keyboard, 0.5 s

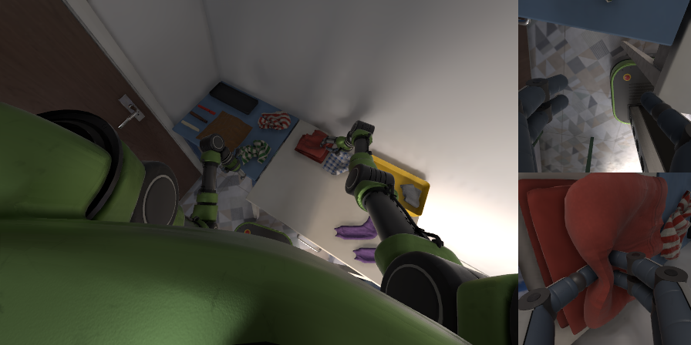R 367 841 523, -57 73 37, -61 -68 40, 7, tips 0 -12 143, 12 11 146, -12 12 146. L -127 810 338, -2 100 1, 88 2 -48, 75, tips 0 47 146, 12 -45 146, -12 -45 147. Base. Camera 1670, 0 92 39, 100 0 0

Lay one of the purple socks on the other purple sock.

R> a2 r4 w2 z26 thumb 0 -4 1 index 0 4 1 middle 0 4 1
